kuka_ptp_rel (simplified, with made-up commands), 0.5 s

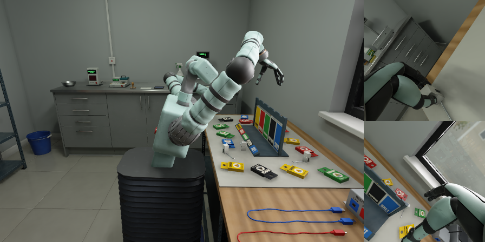R joints 156 51 -88 85 -110 111 -149, 485 -29 380, 0 0 -100, 100 0 0, 81, tips 13 -10 103, 18 89 104, 3 90 105. L joints 86 142 -94 124 85 -73 112, 295 620 47, 0 0 -100, -24 -97 0, 17, tips 13 -23 105, 18 -52 106, 4 -53 106. Torso joints 142. Base. Camera 105 -1025 538, -2 94 -33, 100 2 0

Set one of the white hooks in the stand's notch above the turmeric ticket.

R: PTP_REL {A1 0.01, A2 0.05, A3 0.01, A4 0.05, A5 0.00, A6 0.00, A7 0.01}
L: PTP_REL {A1 -0.06, A2 0.37, A3 0.57, A4 0.13, A5 0.62, A6 -0.35, A7 -0.33}
L: GRIP(0.5)
L: SET_thumb({thumb_x 1.8, thumb_y -17.8, thumb_z -6.8})
L: SET_index({index_x -0.6, index_y 10.6, index_z -4.9})
L: SET_middle({middle_x -0.1, middle_y 4.4, middle_z -2.8})
